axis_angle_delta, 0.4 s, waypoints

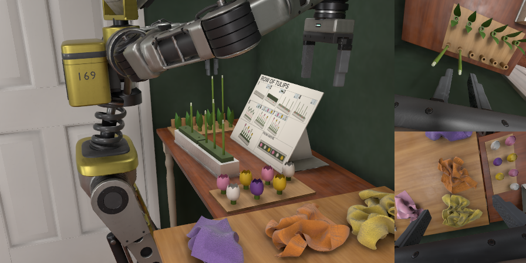R 418 -400 393, -8 0 -100, 0 100 0, 110. L 501 580 255, 0 0 -100, -99 -11 0, 28. Base. Camera -81 -1122 546, 27 91 -31, 96 -29 -4

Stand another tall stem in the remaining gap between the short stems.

right position: 0.0 0.0 0.0
left position: 0.1 0.0 -5.7
base: 0.0 0.0 0.0
